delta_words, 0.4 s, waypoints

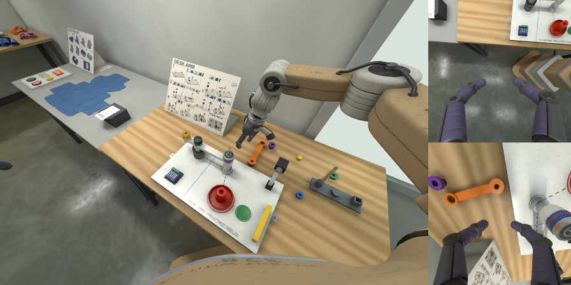R 131 503 439, -10 99 12, -76 0 -65, 41, tips 0 -29 146, 0 28 146. L -422 244 174, 14 95 27, 89 0 -45, 50, tips 0 34 146, 0 -33 147. Base. Head -13 49. Camera 1433, 0 75 66, 100 0 0

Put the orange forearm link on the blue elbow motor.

R right 14 down 12 away 15 tipaway 2 cw 31 tipleft 1i500500500 L right 0 close 1t500501500i500500500 B500500500
